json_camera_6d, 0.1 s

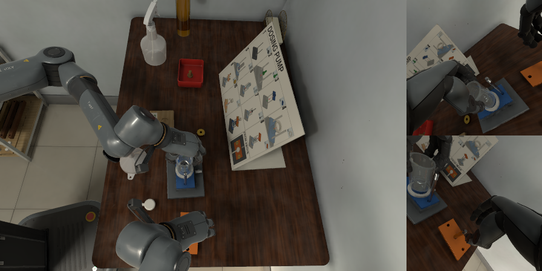R -35 242 675, -6 46 89, 92 -31 22, 32, tips 17 22 124, 26 71 124, 6 71 124, -15 71 121. L -53 71 748, -6 44 90, -99 6 -10, 43, tips 17 -15 124, 26 -74 125, 6 -75 125, -14 -67 121. Camera 844, 5 -45 -89
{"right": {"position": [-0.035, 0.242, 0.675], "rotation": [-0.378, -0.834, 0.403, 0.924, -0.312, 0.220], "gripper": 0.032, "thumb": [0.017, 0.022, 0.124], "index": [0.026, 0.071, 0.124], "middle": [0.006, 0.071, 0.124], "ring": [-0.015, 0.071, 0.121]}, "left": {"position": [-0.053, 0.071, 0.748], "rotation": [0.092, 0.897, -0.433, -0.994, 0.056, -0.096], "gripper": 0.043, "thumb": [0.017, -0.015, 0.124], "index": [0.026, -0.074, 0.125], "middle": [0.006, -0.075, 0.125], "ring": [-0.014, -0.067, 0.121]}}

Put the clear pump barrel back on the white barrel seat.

{"right": {"position": [-0.035, 0.242, 0.675], "rotation": [-0.378, -0.834, 0.403, 0.924, -0.312, 0.220], "gripper": 0.032, "thumb": [0.016, 0.023, 0.123], "index": [0.025, 0.071, 0.124], "middle": [0.006, 0.071, 0.124], "ring": [-0.015, 0.072, 0.121]}, "left": {"position": [-0.053, 0.074, 0.753], "rotation": [0.092, 0.897, -0.432, -0.994, 0.056, -0.096], "gripper": 0.028, "thumb": [0.019, -0.036, 0.120], "index": [0.025, -0.061, 0.122], "middle": [0.006, -0.066, 0.122], "ring": [-0.015, -0.067, 0.121]}}
